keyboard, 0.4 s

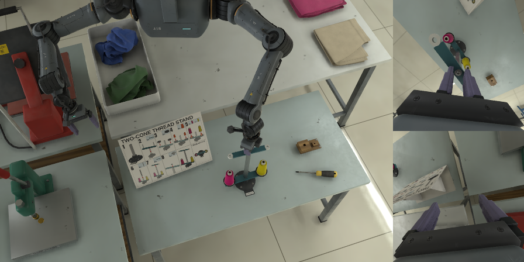R -575 1556 936, 27 94 -19, -95 23 -21, 94. L 160 1556 808, 0 100 1, 48 -1 87, 25. Base. Camera 1899, -4 86 50, 100 4 0

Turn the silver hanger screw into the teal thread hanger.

L> q35
